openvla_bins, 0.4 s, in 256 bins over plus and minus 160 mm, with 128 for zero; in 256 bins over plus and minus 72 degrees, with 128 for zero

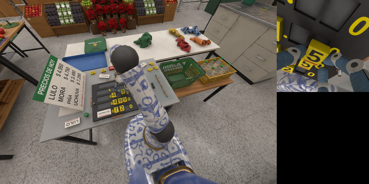R -111 -11 750, 12 83 55, 97 -22 11, 28, tips 0 -37 146, 6 5 146, -19 11 147. Base. Camera 670, 0 -55 -84

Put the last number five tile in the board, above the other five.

127 133 135 128 127 128 24 128 128 128 128 128 128 128 128 128 128 128 128
